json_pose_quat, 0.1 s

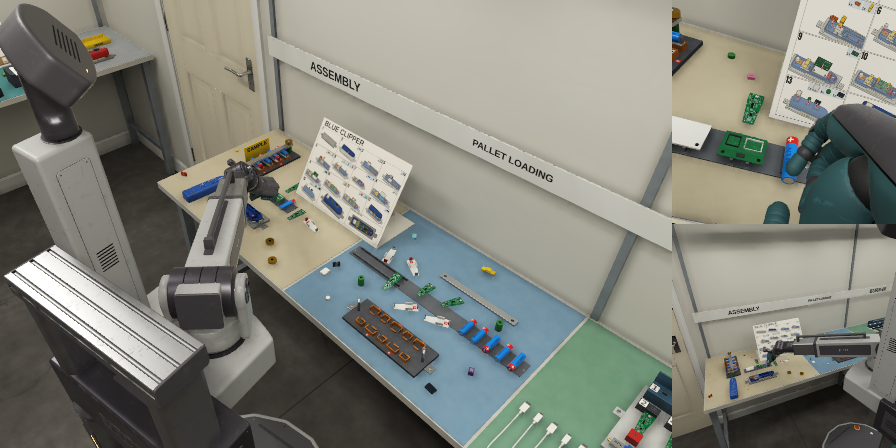R 640 392 900, 12 35 -93, 91 -41 -3, 10, tips 18 27 104, 18 68 105, 6 37 87, -9 31 78, -19 32 70. Base. Camera -443 -713 2065, 62 45 -65, 59 -81 -1
{"arm": {"position": [0.640, 0.392, 0.900], "rotation": [0.115, -0.826, -0.532, -0.148], "gripper": 0.010, "thumb": [0.018, 0.027, 0.104], "index": [0.018, 0.068, 0.105], "middle": [0.006, 0.037, 0.087], "ring": [-0.009, 0.031, 0.078], "little": [-0.019, 0.032, 0.070]}, "base": [0.000, 0.000, 0.000]}

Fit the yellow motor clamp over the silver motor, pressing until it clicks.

{"arm": {"position": [0.650, 0.327, 0.903], "rotation": [0.095, -0.860, -0.479, -0.147], "index": [0.017, 0.068, 0.105], "middle": [0.006, 0.036, 0.086], "little": [-0.018, 0.033, 0.069]}}
